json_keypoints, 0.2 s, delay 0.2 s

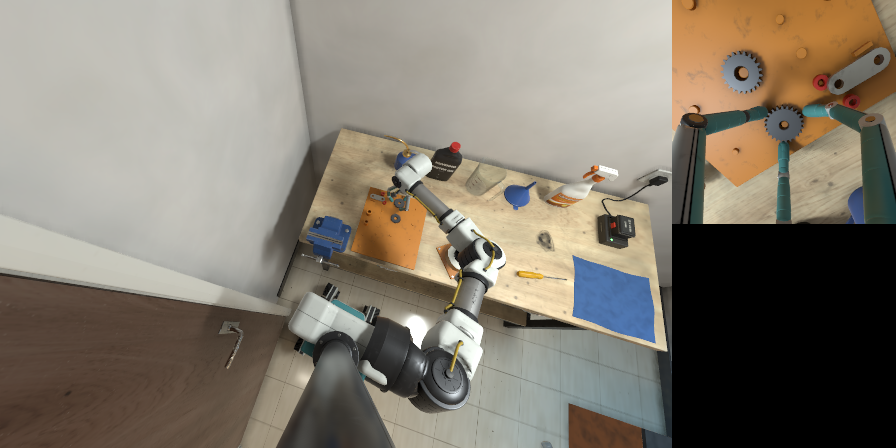R 621 7 22, 0 0 -100, 83 56 0, 51, tips 0 -30 200, 29 17 199, -28 16 200. Base. Camera 28 21 1096, 32 17 -93, 46 -89 0
{"arm": {"points": [620.3, 7.3, 141.9, 591.1, -12.8, 21.9, 650.0, 26.7, 21.9], "thumb": [0.0, -30.0, 199.6], "index": [29.1, 16.7, 199.4], "middle": [-28.0, 15.7, 199.6]}, "base": [0.0, 0.0, 0.000]}

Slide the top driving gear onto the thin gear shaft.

{"arm": {"points": [620.5, 7.3, 141.6, 598.7, -7.9, 21.7, 642.7, 21.5, 21.6], "thumb": [0.0, -26.7, 198.8], "index": [26.3, 14.7, 198.5], "middle": [-25.0, 14.4, 198.8]}}
